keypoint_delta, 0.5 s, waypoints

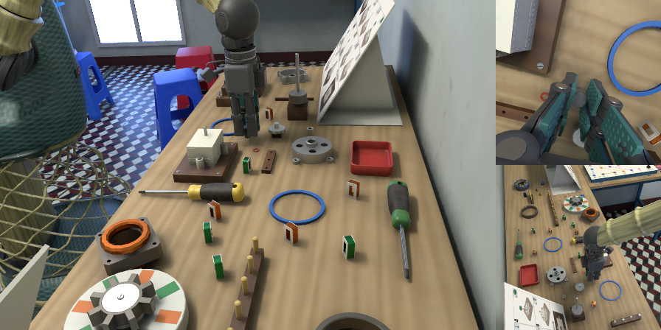R -34 385 821, 0 100 0, 20 0 98, 15. Camera 423, -4 51 86, 100 8 0

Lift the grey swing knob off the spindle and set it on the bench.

R500512500500499507497499494
